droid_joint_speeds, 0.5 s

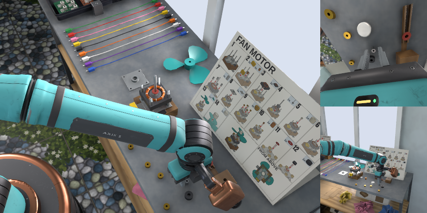R joints 14 10 104 0 66 60, 706 -161 32, 0 0 -100, 96 28 0, 26. Camera 542 -517 926, 13 57 -81, 97 -23 0

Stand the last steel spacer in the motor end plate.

[0.00, 0.00, 0.01, 0.00, -0.01, 0.00, 0.77]
